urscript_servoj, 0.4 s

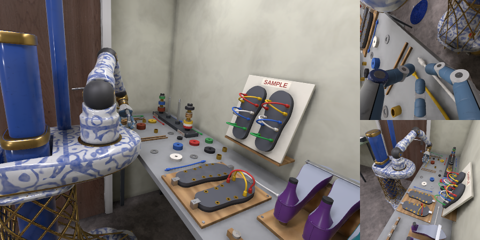R joints -75 62 -11 78 -8 89 -20, 261 314 47, -2 -79 -62, 1 62 -79, 21, tips 0 -18 147, 16 9 147, -16 10 147. Torso joints 534. Base. Camera -55 -769 451, 50 82 -29, 86 -49 9
servoj([-1.3125, 1.0797, -0.1971, 1.3644, -0.1476, 1.5570, -0.3414])
rq_move(217)
set_thumb([0.000, -0.018, 0.147])
set_index([0.016, 0.009, 0.147])
set_middle([-0.016, 0.010, 0.147])
set_torso([0.534])
set_base([0.000, 0.000, 0.0000])

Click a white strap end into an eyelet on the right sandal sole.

servoj([-1.3033, 1.0915, -0.1958, 1.4350, -0.1531, 1.4735, -0.3328])
rq_move(216)
set_index([0.015, 0.009, 0.147])
set_middle([-0.017, 0.011, 0.147])
